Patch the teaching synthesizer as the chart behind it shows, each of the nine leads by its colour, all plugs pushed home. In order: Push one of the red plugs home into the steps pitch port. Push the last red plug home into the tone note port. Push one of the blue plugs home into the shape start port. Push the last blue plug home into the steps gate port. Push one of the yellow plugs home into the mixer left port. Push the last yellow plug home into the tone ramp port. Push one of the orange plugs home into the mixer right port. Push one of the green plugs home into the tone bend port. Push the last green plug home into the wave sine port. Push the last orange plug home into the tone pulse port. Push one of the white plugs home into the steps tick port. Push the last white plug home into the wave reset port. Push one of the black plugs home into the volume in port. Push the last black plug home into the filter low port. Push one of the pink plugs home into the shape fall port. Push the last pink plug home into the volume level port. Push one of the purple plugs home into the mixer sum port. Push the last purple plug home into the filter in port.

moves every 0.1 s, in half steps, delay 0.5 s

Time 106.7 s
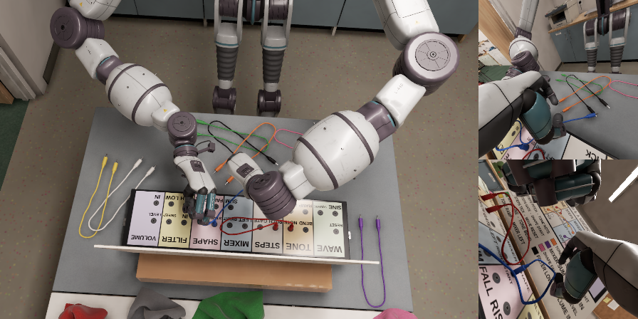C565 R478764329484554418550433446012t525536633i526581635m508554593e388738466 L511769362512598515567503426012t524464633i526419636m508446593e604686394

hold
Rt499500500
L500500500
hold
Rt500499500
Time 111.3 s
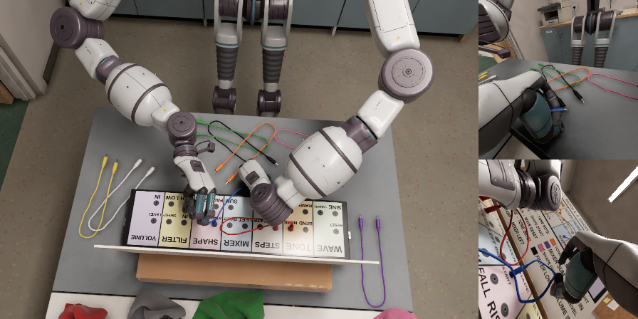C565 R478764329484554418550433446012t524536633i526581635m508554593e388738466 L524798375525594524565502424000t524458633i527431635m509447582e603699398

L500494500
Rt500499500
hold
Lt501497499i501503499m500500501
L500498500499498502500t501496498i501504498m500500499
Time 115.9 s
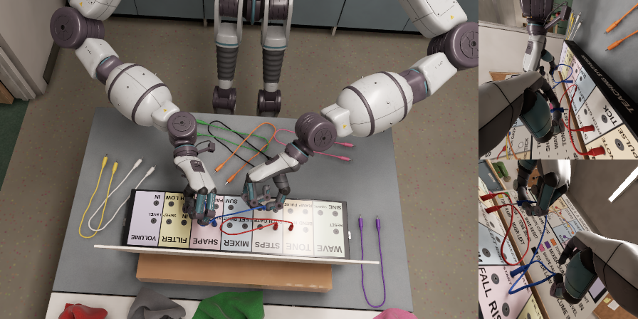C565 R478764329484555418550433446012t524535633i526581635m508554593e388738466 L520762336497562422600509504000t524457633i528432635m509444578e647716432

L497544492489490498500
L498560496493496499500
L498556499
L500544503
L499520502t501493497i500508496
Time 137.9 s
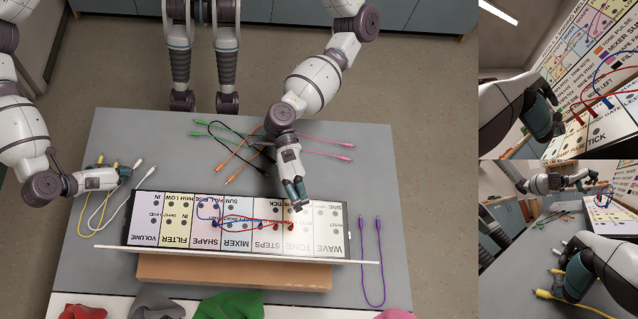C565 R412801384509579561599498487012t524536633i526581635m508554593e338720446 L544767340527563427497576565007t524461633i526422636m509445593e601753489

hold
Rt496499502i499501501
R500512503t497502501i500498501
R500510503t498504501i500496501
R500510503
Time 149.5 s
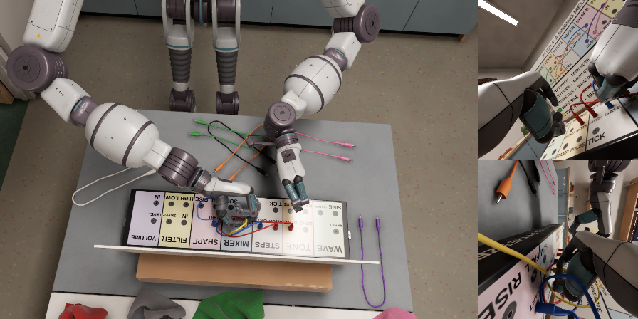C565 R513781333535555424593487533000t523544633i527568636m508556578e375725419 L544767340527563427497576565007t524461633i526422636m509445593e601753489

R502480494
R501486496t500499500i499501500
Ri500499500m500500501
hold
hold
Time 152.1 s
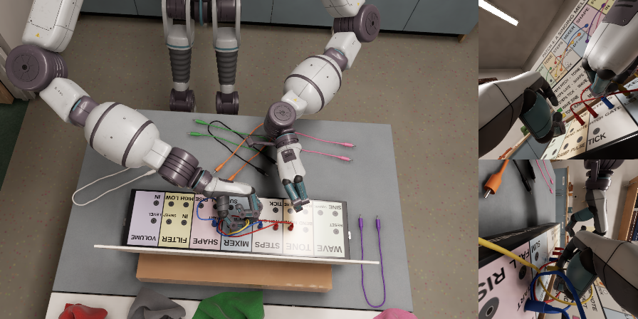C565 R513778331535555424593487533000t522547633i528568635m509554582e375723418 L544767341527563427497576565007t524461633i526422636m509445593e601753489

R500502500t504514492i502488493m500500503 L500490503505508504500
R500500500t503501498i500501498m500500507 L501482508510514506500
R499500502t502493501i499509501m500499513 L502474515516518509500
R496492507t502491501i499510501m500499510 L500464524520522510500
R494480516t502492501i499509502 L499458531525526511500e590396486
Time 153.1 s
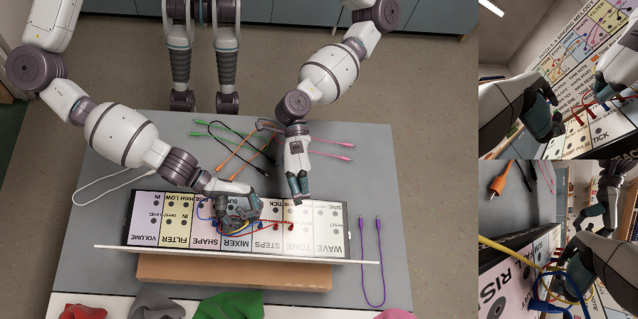C565 R512778332535555424593487533005t524540634i527577635m509554592e374724419 L543762345512573433503567574007t524461633i526422636m509445593e613742489

R459464528507512504500t500501500 L494454537534522498500
R446470528512518505500 L493454539534522498500
R434472527516524506500 L493454539534522498500
R424474529519530506500 L491454537534522495500
R420476531522532506500 L492456536532522494500
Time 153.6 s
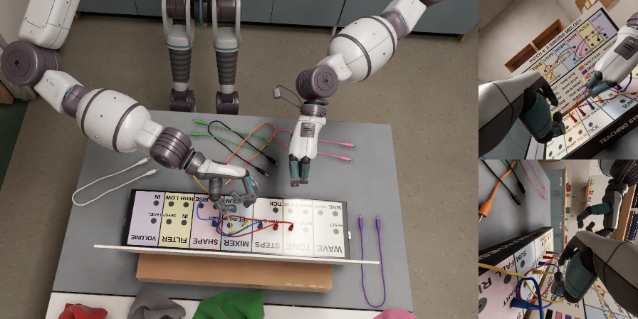C565 R508766340533556424594487531008t524538634i526578635m509554593e368729426 L541750356497589455520545587007t524461633i526422636m509445593e633710483

R420476531523532504500 L492460533528518493500
R418474529521532503500 L492466527525514493500
R418476529521532503500 L494478519518512495500
R418476529523532501500 L496488510511508496500
R420476528523532499500 L498494506
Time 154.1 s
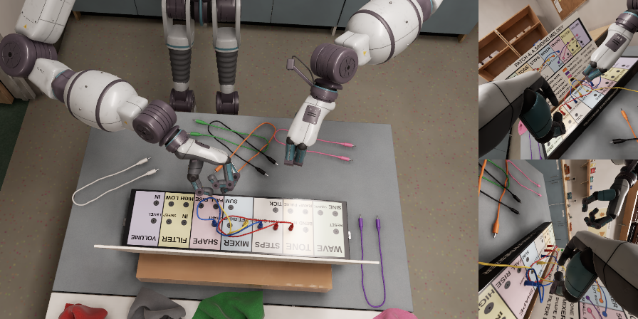C565 R488758348512569429599489507007t524539634i526578635m509554593e358735440 L539738369495599485541515590007t524461633i526422636m509445593e640687477

R418476529523532499500 L499498502
R417476531523530499500 L500500500501500498500
R417476528522530496500
R415476527522532493500
R415476527522534493500
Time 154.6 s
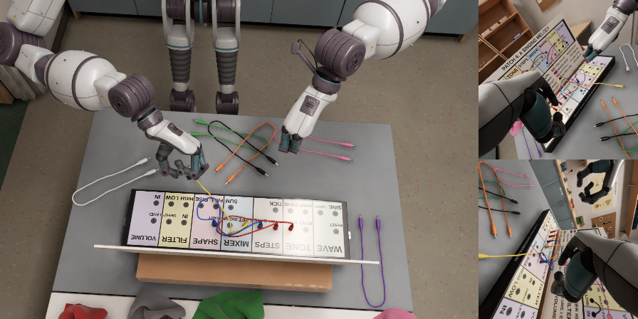C565 R465752356493582443597491476007t524539634i526578635m509554593e348734448 L538732375499600498549502587007t524461633i526422636m509445593e639687473

R415476530521532492500
R414478528521532492500
R414476528519532490500
R414476528519532487500
R412476527519532487500
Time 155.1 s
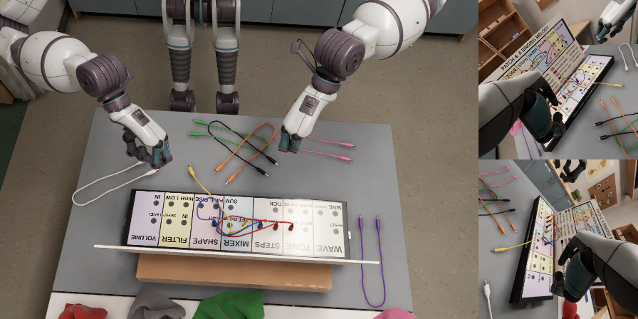C565 R444746364485591461587494451007t524539634i526578635m509554593e339729455 L538732375499600499549501587007t524461633i526422636m509445593e639687472

R411478528518532486500
R413478530516532485500
R415478530515532486500
R425480525512528486500 L500500500
R437484520511524488500
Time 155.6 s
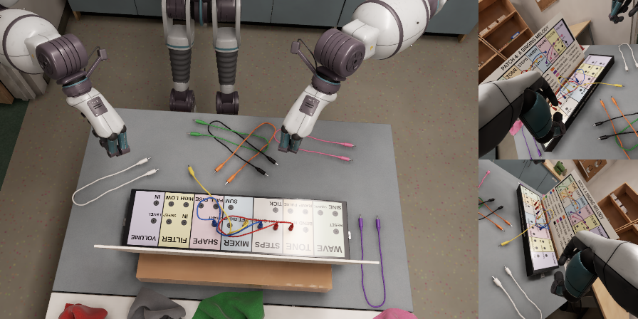C565 R421740372486597482568496427007t524539634i526578635m509554593e326721467 L538732375499600499549501587007t524461633i526422636m509445593e639687472

R456490514507516492500
R474494509504510495500
R489498504
hold
hold
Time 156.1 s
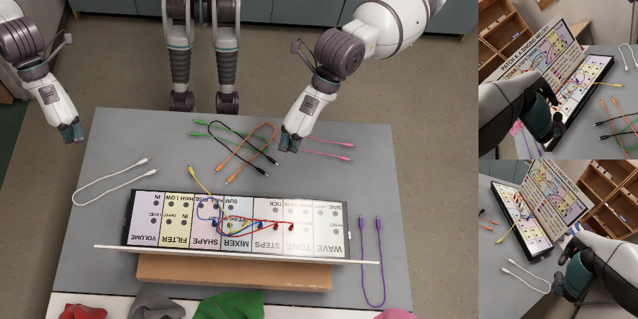C565 R400734380497600498545499411007t524539634i526578635m509554593e313706484 L538732375499600499549501587007t524461633i526422636m509445593e639687472

B500501500
B499505500
B498512500
B497518499
B497524499
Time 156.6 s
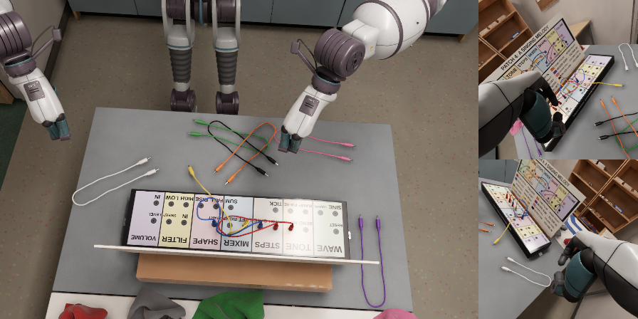C565 R395733382500600500539500408007t524539634i526578635m509554593e309700489 L538732374499600499549501587007t524461633i526422636m509445593e639687472

B496528499
B495532499
B495534499
B495536499
B495536499
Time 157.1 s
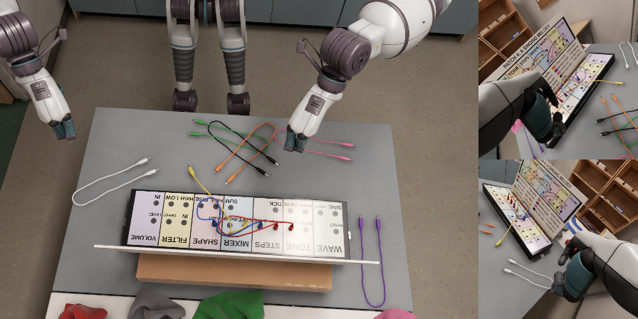C565 R402733383500600500539500408007t524539634i526578635m509554593e316700490 L544732375500600499549501587007t524461633i526422636m509445593e646687473

B495535499
B495533499
B495530499
B496525499
B497520499
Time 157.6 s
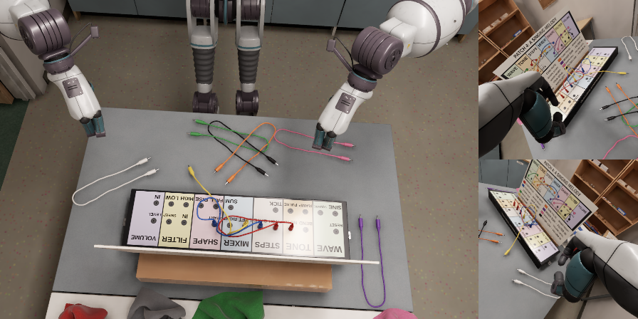C565 R420733385500600500539500408007t524539634i526578635m509554593e334700493 L562732377499600499549501587007t524461633i526422636m509445593e664687474

B498515500
B499509500
hold
hold
hold
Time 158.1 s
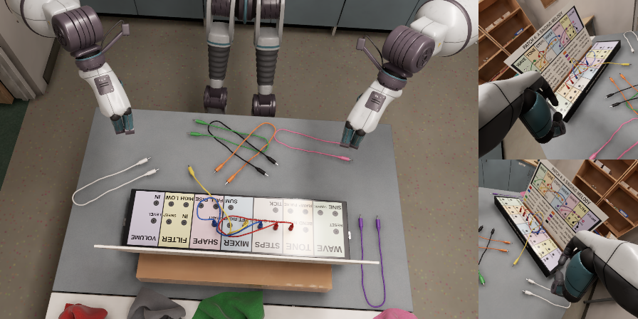C565 R434733387499600500539501408007t524539634i526578635m509554593e347700494 L577732378499600499550501587007t524461633i526422636m509445593e677687475

R497500500
hold
hold
hold
hold
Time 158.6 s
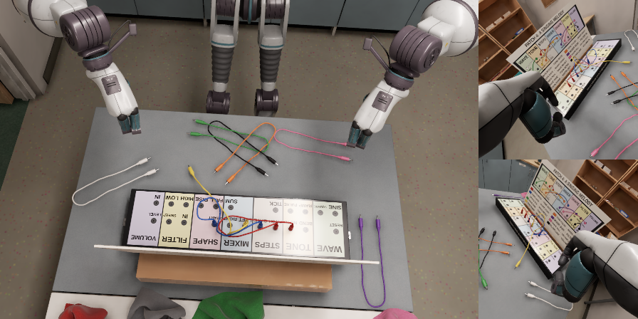C565 R436733387500600500539500408007t524539634i526578635m509554593e352700495 L579732378499600499550501587007t524461633i526422636m509445593e681687475

hold
L493504499502502501500t500503500i500498500
L483508498503504505500i500497500
L469518496505506510500t500503500
L456524493508508512500
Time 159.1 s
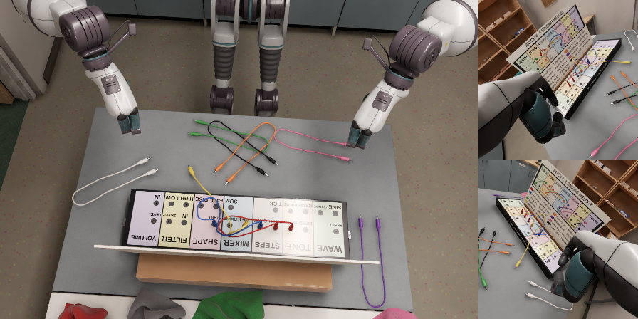C565 R437733387499600500539501408007t524539634i526578635m509554593e352700495 L579732378499600499550501587007t524461633i526422636m509445593e681687475

L443530492509510514500
L433534492508512515500
L423540491508512512500
L416544493508514512500
L410546490506516511500
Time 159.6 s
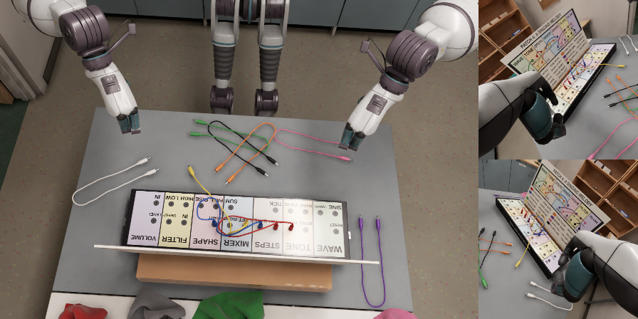C565 R437733387499600500539501408007t524539634i526578635m509554593e352700495 L573736377494600503553501585012t524464633i526419636m509445593e678692471

L407548490506516508500
L404548491505516507500
L404548491503516505500
L406548492503516505500
L406546492503516505500e432546453
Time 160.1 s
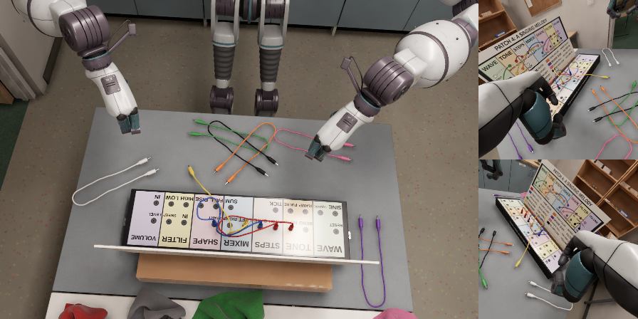C565 R437733387499600500539501408007t524539634i526578635m509554593e352700495 L552746375483598512564501577012t524464633i526419636m509445593e667710459

L405548493503516505500e429542454
L404546491503516505500
L404548491503516505500
L404546491503516505500
L406548492505516504500
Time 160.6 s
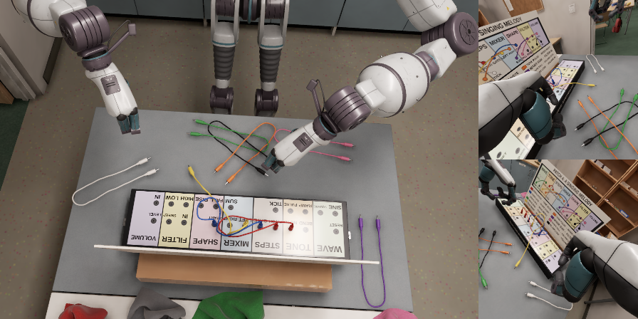C565 R437733387499600500539501408007t524539634i526578635m509554593e352700495 L526759373481596519575502567012t524464633i526419636m509445593e648725446

L406546492503516503500
L405548493503516503500
L406546492502514504500
L416540493500514503500
L429534493499512502500
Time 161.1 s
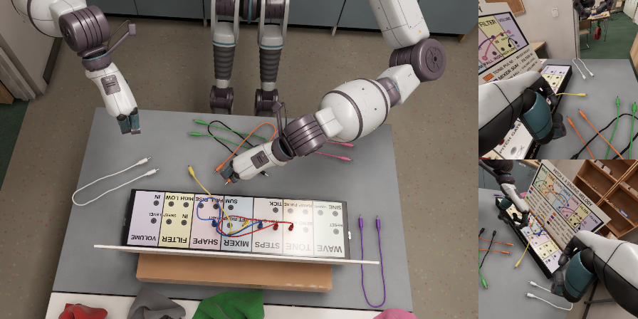C565 R437733387499600500539501408007t524539634i526578635m509554593e352700495 L501771371480594527584502554012t524464633i526419636m509445593e627735434

L450524496497508500500
L470516498
L489504498
L496500502500500500500
hold
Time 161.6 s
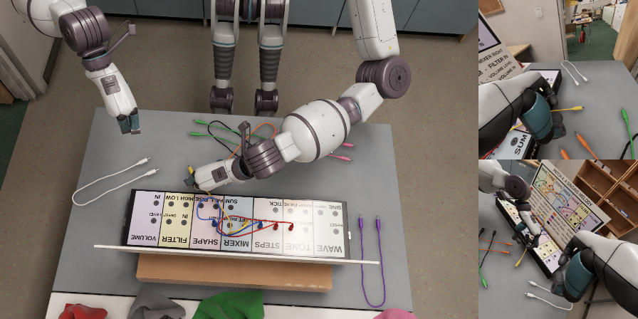C565 R437733387499600500539501408007t524539634i526578635m509554593e352700495 L478782369483593531591503542012t524464633i526419636m509445593e604741426

hold
L498510506
L493522517
L485540532
L481552542499500502500
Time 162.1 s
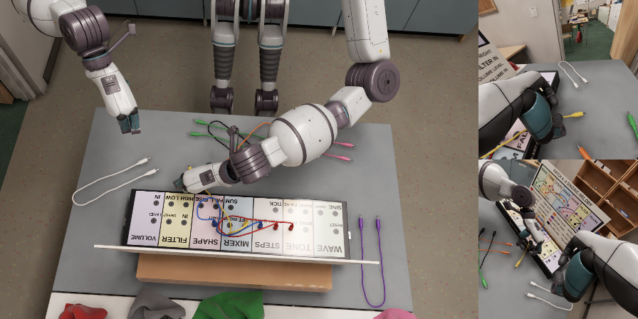C565 R437733387499600500539500408007t524539634i526578635m509554593e352700495 L474784369484594531591503541012t524464633i526419636m509445593e600741425

L481552542e497522524
L487542533
L491532519
L495530514
L498522506
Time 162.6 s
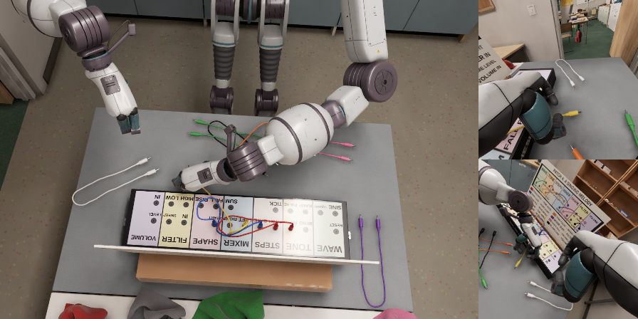C565 R437733387500600500539501408007t524539634i526578635m509554593e351700495 L471792374483594531591503541012t524464633i526419636m509445593e599745429

L499516502
L500514500
hold
hold
Li499499500
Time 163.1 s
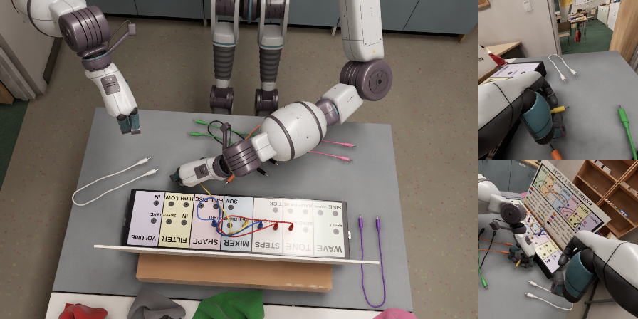C565 R437733387500600500539500408007t524539634i526578635m509554593e352700495 L469800380483594531591503541012t524464633i526419636m509445593e599749432

Lt498501502
Lt499498501i500503500
Lt499496501i500504500
L499510502i500504500
Li501504500
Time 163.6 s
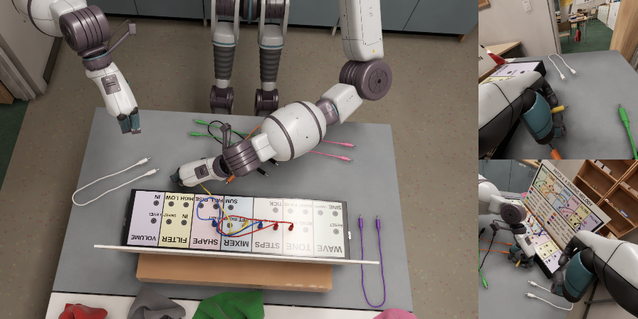C565 R437733387499600500539501408007t524539634i526578635m509554593e352700495 L469800380483594531591503541011t525464632i526420635m509445593e598749432

Li501504501
Li501504501
Lt499498501i500504500
Lt499497501i500505500
Li500505500
